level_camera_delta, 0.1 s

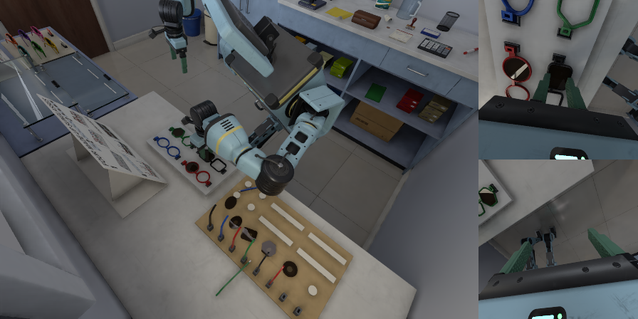R -228 589 960, 0 100 0, -52 0 86, 110. L -85 749 594, 0 100 0, 67 0 74, 31. Base. Camera 793, 5 80 60, 100 -6 0

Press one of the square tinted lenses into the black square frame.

R500500500 L500500500499500499495
